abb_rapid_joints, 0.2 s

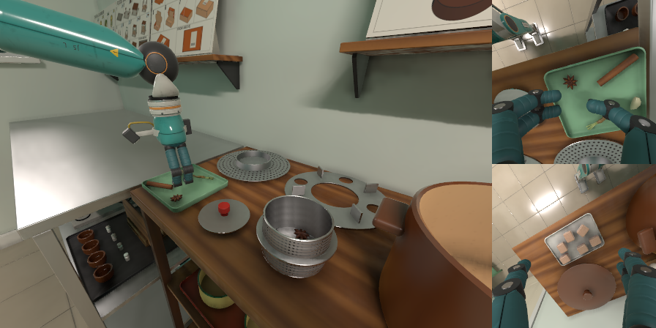R joints 86 100 -78 117 103 -81 -29, 369 -393 200, 0 0 -100, 43 90 0, 126, tips 0 -75 146, 12 74 147, -12 74 147. L joints 29 87 -36 108 -95 74 100, 365 434 49, 0 -4 -100, 32 95 -4, 33, tips 0 25 129, 12 -24 131, -12 -24 131. Torso joints 482. Base. Head 42 25. Camera 177 61 270, 67 60 -42, 67 -74 0
T_ROB_R: MoveAbsJ [85.8,99.9,-77.9,116.5,102.6,-81.0,-29.2], vmax, fine, tool0;
T_ROB_R: g_MoveTo 126.1;
T_ROB_R: Set_thumb [0.0,-74.9,145.6];
T_ROB_R: Set_index [11.5,73.7,146.7];
T_ROB_R: Set_middle [-11.5,73.7,146.7];
T_ROB_L: MoveAbsJ [29.4,87.2,-35.5,108.0,-94.8,74.3,99.7], vmax, fine, tool0;
T_ROB_L: g_MoveTo 32.6;
T_ROB_L: Set_thumb [0.0,25.3,129.5];
T_ROB_L: Set_index [11.5,-24.5,130.6];
T_ROB_L: Set_middle [-11.5,-24.4,130.8];
Set_torso [481.9];
Set_base [0.0,0.0,0.0];
Set_head [41.9,25.1];

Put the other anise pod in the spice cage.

T_ROB_R: Set_index [11.5,73.6,146.8];
T_ROB_R: Set_middle [-11.5,73.6,146.8];
T_ROB_L: MoveAbsJ [28.8,87.2,-35.6,108.3,-95.2,73.8,101.7], vmax, fine, tool0;
T_ROB_L: g_MoveTo 32.8;
T_ROB_L: Set_thumb [0.0,25.1,129.5];
T_ROB_L: Set_index [11.5,-24.1,130.6];
T_ROB_L: Set_middle [-11.5,-23.9,130.7];
Set_base [0.0,-0.1,0.0];
